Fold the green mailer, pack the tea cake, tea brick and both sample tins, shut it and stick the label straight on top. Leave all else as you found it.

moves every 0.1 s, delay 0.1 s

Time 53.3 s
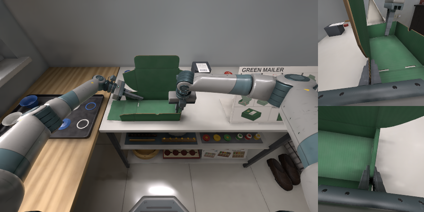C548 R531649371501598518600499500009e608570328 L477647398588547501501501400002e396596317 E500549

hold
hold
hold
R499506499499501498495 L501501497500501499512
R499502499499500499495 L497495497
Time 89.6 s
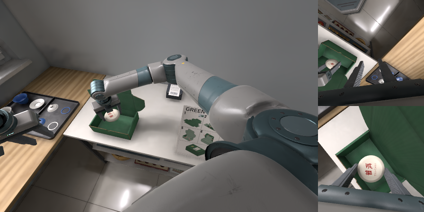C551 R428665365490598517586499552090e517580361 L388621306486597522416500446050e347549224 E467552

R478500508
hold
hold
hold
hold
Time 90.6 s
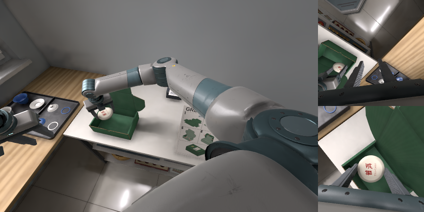C551 R422665367489598518586500552090e512580359 L388621306486597522416500446050e347549224 E467552

hold
hold
R502520499
R502542499
R502559499500499500500
R502560499
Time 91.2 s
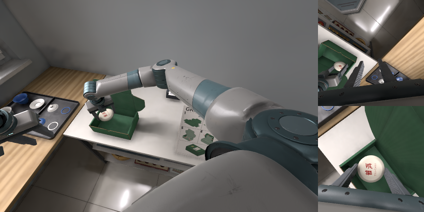C551 R422674367490598517586500552090e511587356 L388621306486597522416500446050e347549224 E467552

R502547499
R502530499
R501514500
hold
hold
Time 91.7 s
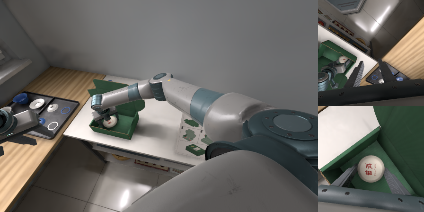C551 R422690367489598518585500553090e509594352 L388621306486597522416500446050e347549224 E467552

hold
R501499500
hold
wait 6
R501498499500500500511
R501499499
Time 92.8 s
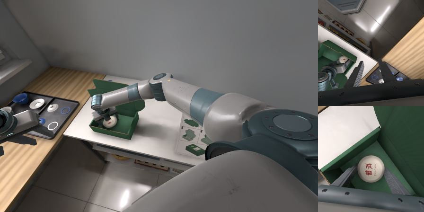C551 R422690367489598517585500553090e509594352 L388621306486597522416500446050e347549224 E467552

hold
hold
hold
R502484500
R502460500
R510444497
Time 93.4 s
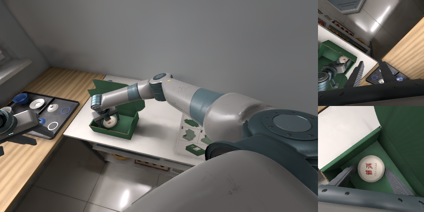C551 R422688367489598518585500552101e510591353 L388621306486597522416500446050e347549224 E467552

R523444492
R541455487
R556466482
R566476480
R571482479
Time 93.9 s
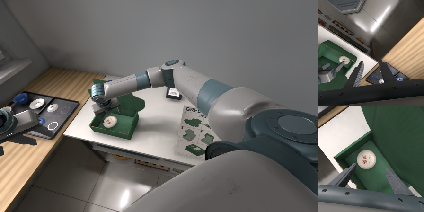C551 R436667362489598518585500553101e529583364 L388621306486597522416500446050e347549224 E467552

R573486483
R574490488e565489510
R575493498
R575496506
R574499515
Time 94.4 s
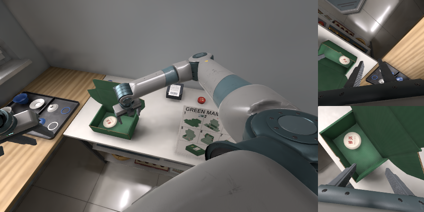C551 R467662358488598518585500553101e558578368 L388621306486597522416500446050e346549224 E467552

R572501522
R570503528
R567504533
R565506537500503499500
R563507540501507499500
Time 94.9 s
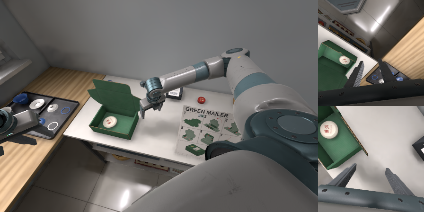C551 R497663369489598517585500552101e588572363 L388621306486597522416500446050e346549224 E467552

R563507541501510499500
R563507540502511500500
R564507538502511500500
R566508535502511499500
R567507532502511499500e534487481
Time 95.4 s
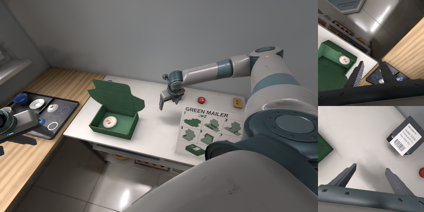C551 R525667387492598520592499540101e608567354 L388621306486597522416500446050e346549224 E467552

R569506528502511499500e532485481
R570506524502511500500
R571506522502511500500
R573506519502511500500
R573506516502511500500
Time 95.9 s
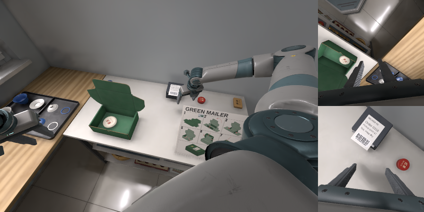C551 R555670399496597523597498524101e622561344 L388620306486597522416500446050e346549224 E467552

R574505514503511499500
R574505512503512499500
R574504510503512500500
R574504509503512500500
R574504507503512500500
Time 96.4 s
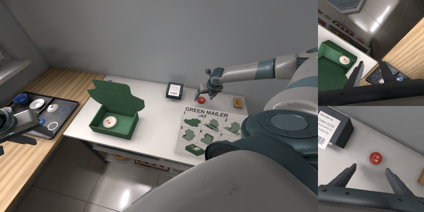C551 R587673405501596527600498506101e632556335 L388620306486597522416500446050e346549224 E467552

R575504506503512500500
R575504504503511500500
R575504503503511500500
R574504502503510500500
R575503502503511500500
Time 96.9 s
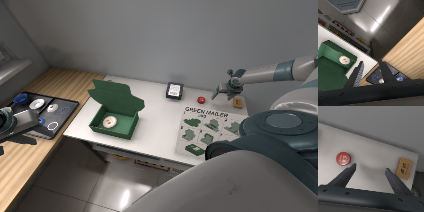C551 R620676408505595530599499489101e637552329 L388620306486597522416500446050e346549224 E467552

R575503501503511500500
R575503500503511500500
R559501499503508500500
R535499499
R513499499
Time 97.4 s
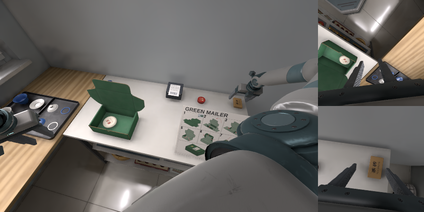C551 R650678408508594533597500474101e638552327 L388620306486597522416500446050e345549224 E467552

hold
hold
hold
hold
hold
